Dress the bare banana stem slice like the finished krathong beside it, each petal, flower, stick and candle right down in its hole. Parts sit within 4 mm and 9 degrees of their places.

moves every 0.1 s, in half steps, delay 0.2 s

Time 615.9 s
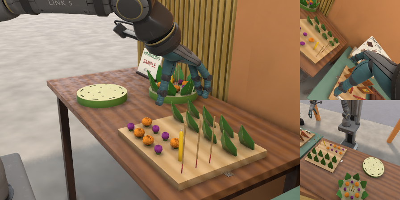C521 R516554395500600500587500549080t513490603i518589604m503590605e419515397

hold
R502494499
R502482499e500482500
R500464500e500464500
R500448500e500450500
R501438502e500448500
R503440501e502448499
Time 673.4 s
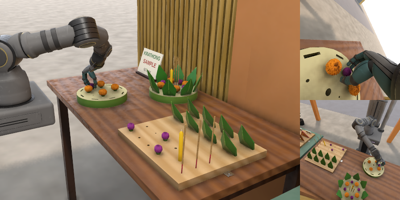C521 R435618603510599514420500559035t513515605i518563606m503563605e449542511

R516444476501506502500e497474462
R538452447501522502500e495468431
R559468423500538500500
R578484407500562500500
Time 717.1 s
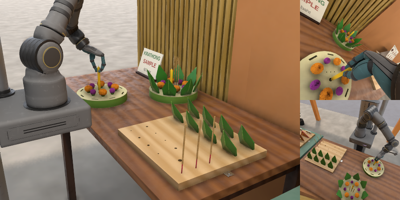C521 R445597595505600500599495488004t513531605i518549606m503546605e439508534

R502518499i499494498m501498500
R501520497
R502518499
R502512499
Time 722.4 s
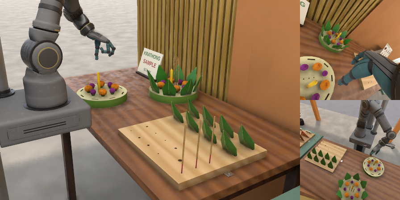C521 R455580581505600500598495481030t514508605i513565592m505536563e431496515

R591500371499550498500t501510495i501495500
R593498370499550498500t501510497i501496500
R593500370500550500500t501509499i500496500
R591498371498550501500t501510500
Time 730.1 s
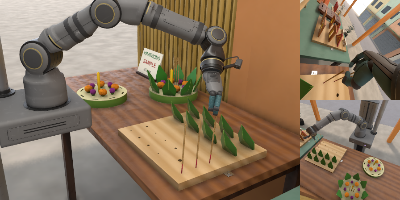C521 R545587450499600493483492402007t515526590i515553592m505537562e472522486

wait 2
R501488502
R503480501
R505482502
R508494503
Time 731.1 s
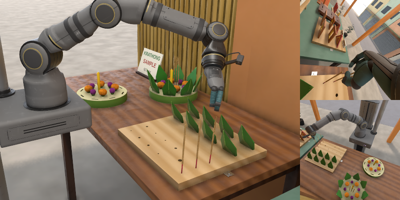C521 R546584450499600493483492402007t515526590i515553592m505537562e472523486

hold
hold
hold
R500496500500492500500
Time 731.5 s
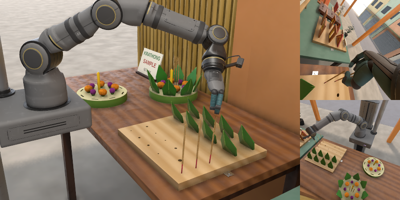C521 R546586450499600493483492402007t515526590i515553592m505537562e473523486

R500492500500482500500
R498488501500466500500
R500486500500452500500
R500486500500440500500
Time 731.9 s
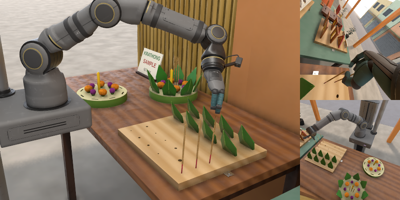C521 R546586450499600492487492401007t515526590i515553592m505537562e472522486

R501486497500434500500
R501492497500436500500
R501500497500442500500
R502506499500454500500
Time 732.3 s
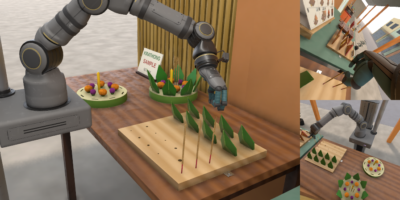C521 R547583450502600492525492403007t515526590i515553592m505537562e464513484

R500508500500464500500
R500512500500478500500
R500514500502488499500
R501512502
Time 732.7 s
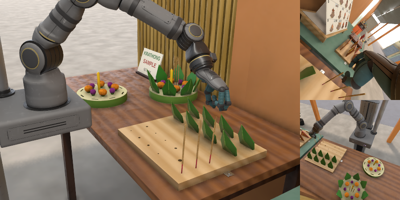C521 R547584450503600493548492413007t515526590i515553592m505537562e459508482

R500506500500498500500
R500502500
hold
hold
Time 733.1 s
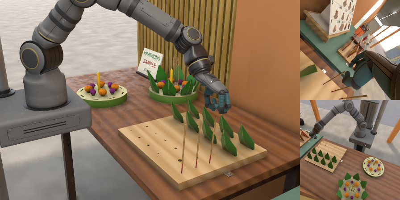C521 R547586450504600493553492416007t515526590i515553592m505537562e458508482

R497502499500528500500
R495504498500554500500
R498510501499576498500
R500516500499580498500
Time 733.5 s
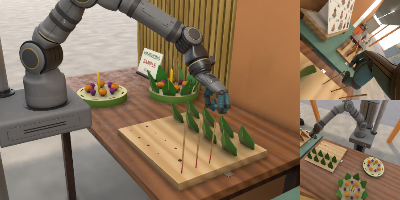C521 R547586449504600493551492414007t515526590i515553592m505537562e459508482

R501522502500582500500
R500526500500576500500
R501526502500554500500
R500522500
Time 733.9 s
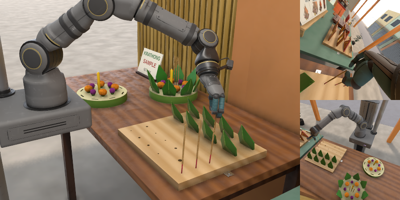C521 R546589449501600492506492401007t515526590i515553592m505537562e468517485

hold
hold
hold
R500500500t500503500i500497499
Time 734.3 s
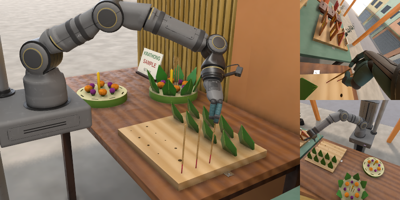C521 R546593449499600492483492402007t515526590i515553592m505537562e473525485

Rt500505500i500495500
R498500501i500495500
Ri500495500
Rt500502500i500495500
Rt500502500i501495500
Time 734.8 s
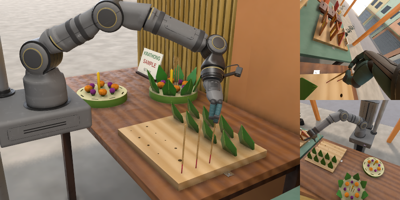C521 R546593449499600492483492402000t515530590i515549592m505537562e473525485

Rt500503500i501495499
Rt500500499i500499499
Rt500501498i500499498m500500498
Rt500503498i500497498m500500497
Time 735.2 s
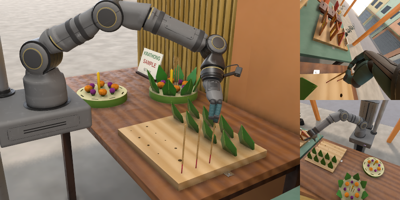C521 R546593449499600492483492402000t515531591i516545592m505537562e473525485

hold
Rm500500497
Rt501502500
hold
hold
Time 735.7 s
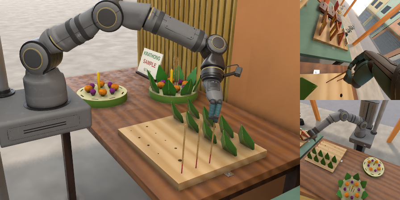C521 R546593449499600492483492402000t514531590i516544591m506537559e473525485

R501478502
R501456502
R499432507
R494424516500498500500
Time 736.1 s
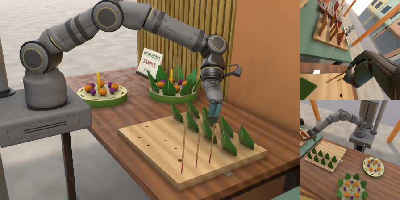C521 R546592449499600492483492402000t515531590i516544592m506537558e473524485

R477432544500494500500
R460450575500486500500
R444470610500474500500
R438484630498462501500
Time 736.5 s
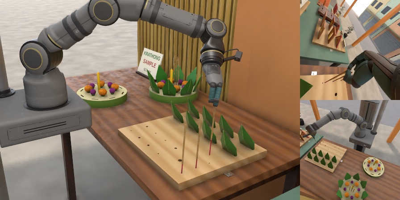C521 R545580452500600492484492402000t515531591i516544592m506537558e470519486

R437492644498448501500
R436494648500440500500
R439494649500434500500
R440494651500430500500
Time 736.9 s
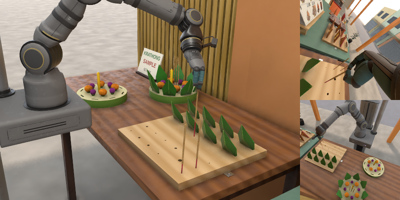C521 R535576473502600491505491400000t515531591i516544592m506537558e457505493

R442496650501428502500
R439496649501428502500
R435494645503430501500
R432494642502430499500
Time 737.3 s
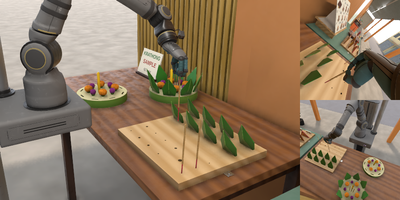C521 R525575500506600492545491411000t515531591i516544592m506537558e443497499

R426494639502430499500
R418494636500428500500
R412494632502428499500t500503499i500498500
R406494628502428499500
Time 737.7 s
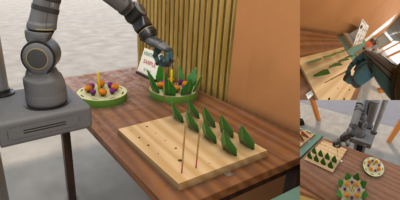C521 R513574525509600496578490438000t515531591i516544592m506537558e430493502

R402494624503428501500
R397494621503428501500
R395494616503430501500
R392494615503430501500
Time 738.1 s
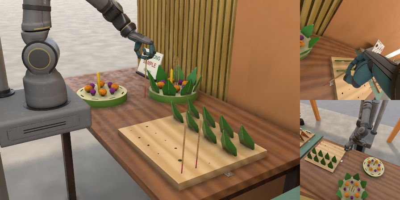C521 R499574546511599499595490471000t515531590i516545593m506537558e419492502

R391494613503430501500
R392494615501430502500
R395494616501436502500
R397496617501446502500
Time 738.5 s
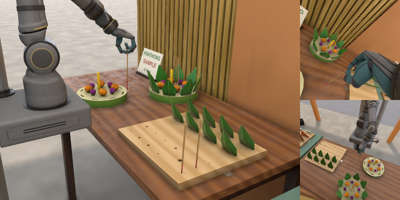C521 R478573569509599505598490519000t515531590i516545593m506537558e411492500

R408500612503460501500
R421508601503472501500
R442520579
R460528556503492501500
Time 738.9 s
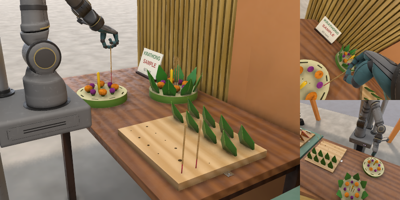C521 R462572587507599507587490549000t515531590i516545593m506537558e416492503

R481532532
R493530514
R499520503
hold
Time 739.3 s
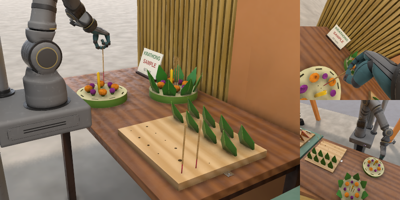C521 R451576601506599509582490557000t515531590i516545593m506537558e426494511

hold
hold
hold
hold
R504498498
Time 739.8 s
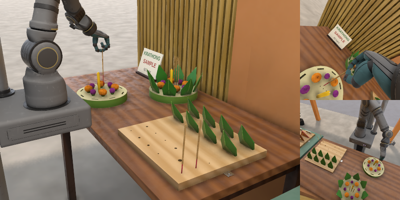C521 R450579601506599509582490557000t515531590i516545593m506537558e428494512

R506498498
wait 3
R497510503
R494520507
R494526507
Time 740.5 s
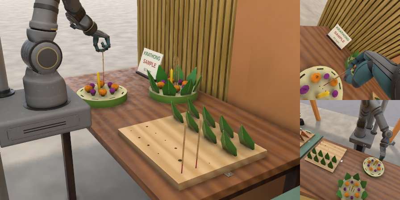C521 R451579601506599509582490557000t515531590i516545593m506537558e428494512

R497524503
R500516500
R502510499
R502504499
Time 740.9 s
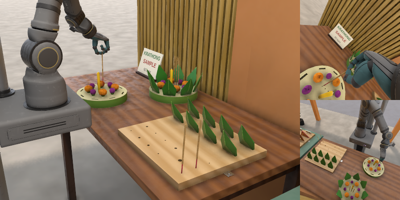C521 R450582602506599509582490557000t515531590i516545593m506537558e430496515

hold
hold
hold
hold
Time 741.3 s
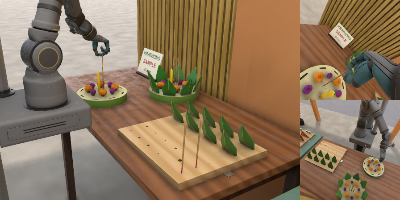C521 R450584602506599509582489557000t515531590i516545593m506537558e431496516

R500500500
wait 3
R502502499t502502499i501497498
R502506499
R504510498
R504514498
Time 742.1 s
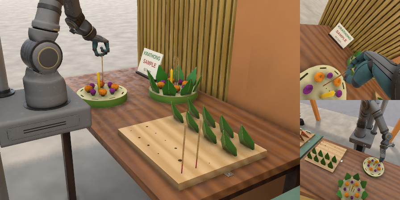C521 R450584603506599509582490557000t515531591i516544593m506537558e431496516

R504518498
R504522498
R506520500
R507518497t498502499i500498499
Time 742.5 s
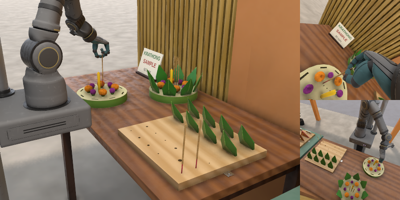C521 R450586603506599509582490557000t516531590i516544592m506537558e432497517

R506514498
Rt497501500
R502504499
hold
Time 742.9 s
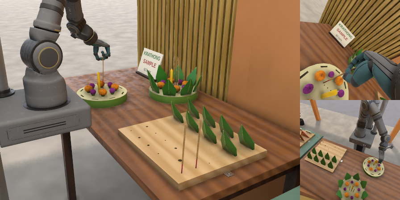C521 R451589602506599510582489557000t518533589i516543592m505537557e434498519

hold
Rt497500501
Ri500498499
Rm500500502
Rt497500500i500499499
hold
Rm500500502
hold
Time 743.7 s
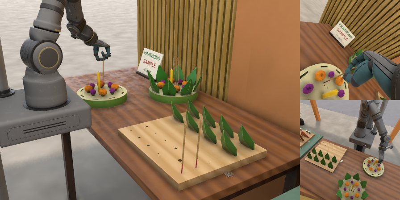C521 R451589602506599510582489557000t517533590i516544591m505537558e434498519

Ri500499500m500500502
hold
hold
Rt499500500m500500501
Rt500499500i500500499m500500499
Rt500498500i500501499
Ri500502500
hold
Rm500500501
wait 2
R502498499497500499500
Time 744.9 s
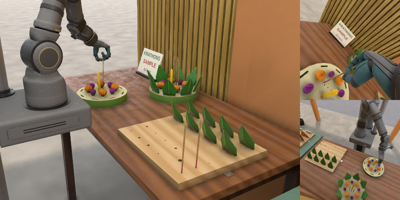C521 R451590602506599509582490557000t518531590i516546592m505537558e434498519

R502498499495500498500
R502500499494502496500
R501500497493502494500i500501500
R503500497491502495500t498501501i499502500m500500502
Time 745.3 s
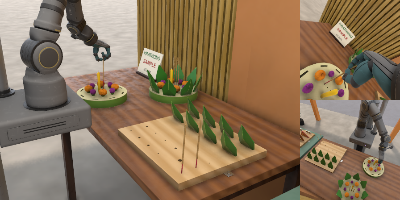C521 R451590602506599509582490557000t518531590i516546592m505537559e434498519

R503498497491500495500t498500501
R502498499494500496500
R502498499496500495500t499500500m500500502
R502500499t499500500
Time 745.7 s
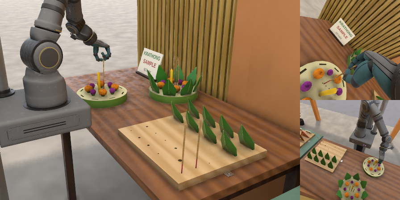C521 R451590602510599503582490556000t516531590i515548592m505536560e435499521

hold
hold
hold
Rt500505500i501495500
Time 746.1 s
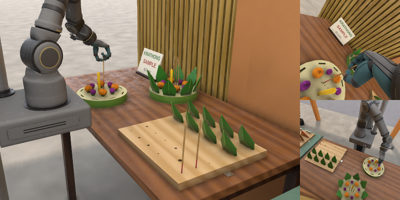C521 R451590602512599501582489557000t515531590i515548592m506536562e435499521

hold
Rt500502500i501497500
Rt500501498i500498498
Rm500500498
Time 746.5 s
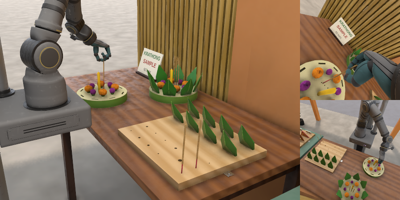C521 R451590602512599501582489557000t515533591i516546593m506536562e435499521

Rm500500497
Rt501503499
Rm500500498
hold
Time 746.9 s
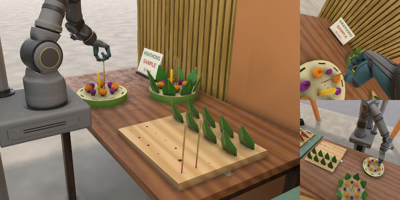C521 R451590602512599501582489557000t514532590i516546592m506537560e435499521

hold
R502492499
R502486499
R502482499
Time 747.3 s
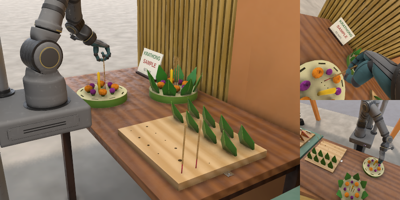C521 R451590602512599501582489557000t515533590i516546592m506537559e435499521

R501484497
hold
hold
hold
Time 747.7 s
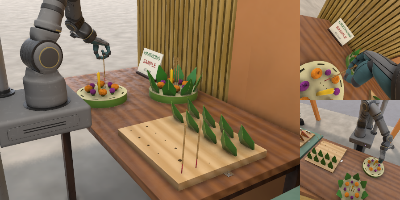C521 R451587602512599501582489557000t515533590i516546592m506537559e434498520

R493504499
R484506498
R484508498
hold
R499504498
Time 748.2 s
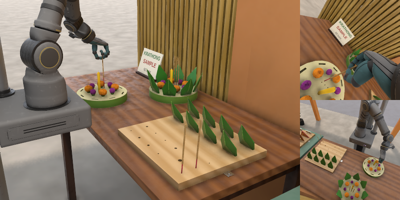C521 R450588602512599501582489557000t515533590i516546592m506537559e434498520

R502504499
hold
R502502499
hold
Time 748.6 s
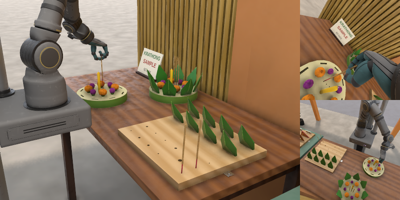C521 R449589602512599501582489557000t515533590i516546592m506537559e434499521

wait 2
R501502497
R501506497
R501510497
R501510497
R502506499
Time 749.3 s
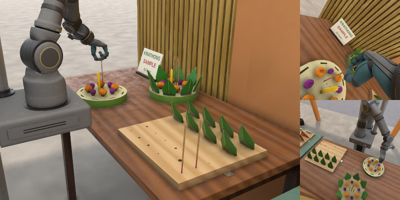C521 R448589602512599501582489557000t515533590i516546592m506537559e434499521

hold
R502500499
hold
hold
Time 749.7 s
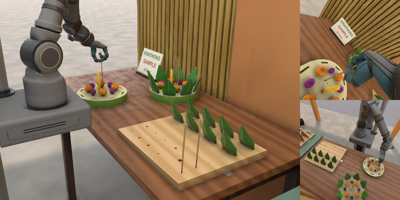C521 R448591602512599501582489557000t515533590i516546592m506537559e434499522

R506508500503500503500
R509516501504500505500
R513522501506500504500
R513520501506500504500
hold
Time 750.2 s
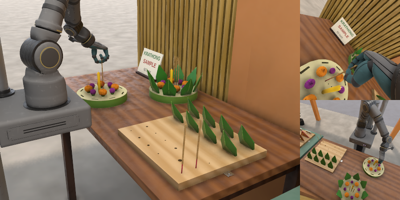C521 R449593602510599503582490557000t515533590i516546592m506537558e435499522

hold
hold
R502500499t500502499m500500499
Rt500501500i500499500
Rt500499500i500501500m500500501
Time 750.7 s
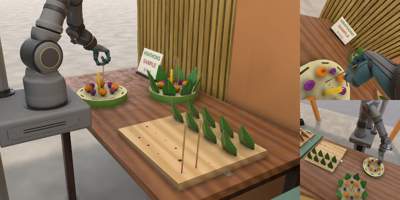C521 R450595602509599505582490556000t515533590i516546592m506537558e436500523

Rt500498500i500502500m500500501
Rt500498500i500502500
Rt500497500i499503500
Rt500495500i499505500
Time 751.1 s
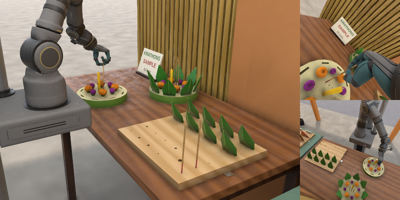C521 R450595602509599505582490556000t515532590i515548592m506536559e436500523

Rm500500502
hold
Rm500500503
R502496499
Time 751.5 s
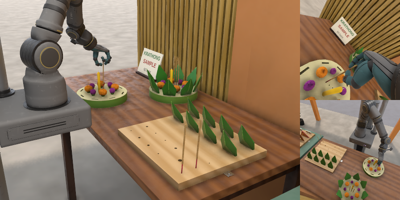C521 R450595602509599505582490556004t515528590i515552592m506536559e436500523

R502484499
R502466499
R503442497
R506424493
